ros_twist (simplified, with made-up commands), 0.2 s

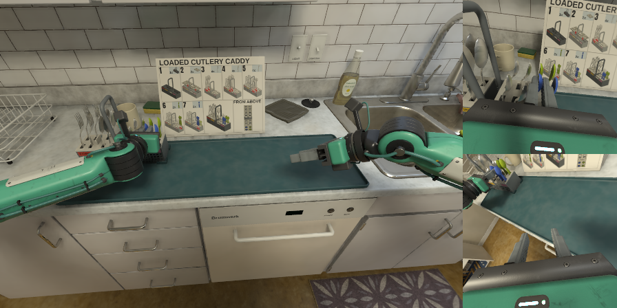R 541 -206 1075, 46 67 -59, 62 -71 -33, 42. L 721 230 1050, 97 2 -23, 1 -100 -7, 7. Base. Head -3 41. Camera 139 -5 1446, 75 -4 -66, -6 -100 0

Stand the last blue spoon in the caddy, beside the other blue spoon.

right_twist: {linear: {x: 0.000, y: 0.000, z: 0.000}, angular: {x: 0.00, y: 0.00, z: 0.00}}
right_gripper: {position: 0.042}
left_twist: {linear: {x: 0.001, y: -0.004, z: -0.006}, angular: {x: 0.00, y: 0.00, z: 0.00}}
left_gripper: {position: 0.017}
cmd_vel: {linear: {x: 0.000, y: 0.000}, angular: {z: 0.00}}
head: {pan: 0.00, tilt: 0.00}
